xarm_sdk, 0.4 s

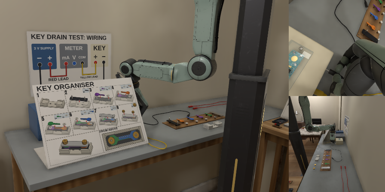R 412 -31 844, 23 34 -91, -51 -76 -41, 0, tips 22 43 129, 25 65 131, 8 54 76, -14 52 68. Base. Camera -212 1064 1265, 44 -87 -23, -89 -45 3
arm.set_servo_cartesian([411.8, -30.7, 844.4, -155.9, -0.1, -33.8])
arm.set_gripper_position(0)
arm.move_thumb(21.9, 43.0, 129.2)
arm.move_index(24.7, 65.4, 131.1)
arm.move_middle(8.5, 54.2, 76.2)
arm.move_ring(-14.2, 52.0, 67.9)
base.move(0.0, 0.0, 0.0)

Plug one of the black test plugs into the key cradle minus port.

arm.set_servo_cartesian([414.2, -32.6, 843.7, -155.9, 0.0, -33.8])
arm.set_gripper_position(1)
arm.move_thumb(26.4, 65.7, 116.3)
arm.move_index(30.5, 43.3, 114.3)
arm.move_middle(8.4, 54.2, 76.2)
arm.move_ring(-14.2, 52.1, 67.8)
